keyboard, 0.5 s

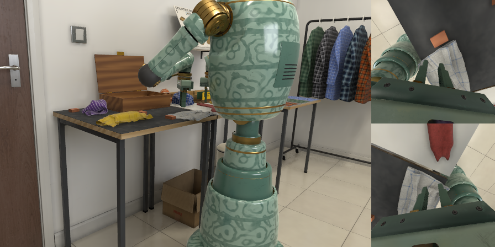R 137 216 1561, -2 100 2, 100 2 -9, 26. L -5 219 1400, -2 100 2, -21 -2 98, 26. Base. Camera 1094, 1 22 98, 100 -4 0

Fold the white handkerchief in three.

R> a14 f4 w16 k1 e19 l1 L> a18 f4 w12 q19 l1
